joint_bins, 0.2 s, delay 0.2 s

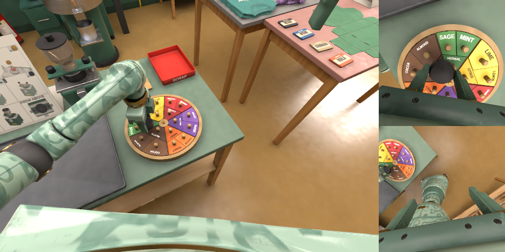R joints 134 46 -92 110 -103 132 -160, 362 -197 1285, 0 0 -100, 0 -100 0, 110. L joints 39 28 -43 100 94 -134 7, 444 182 881, 0 -1 -100, 100 4 0, 51. Torso joints 376. Base. Camera 122 5 1398, 53 4 -85, 8 -100 0

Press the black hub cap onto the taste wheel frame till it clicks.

128 128 128 128 128 128 128 255 131 118 126 114 117 135 128 95 128 128 128 128
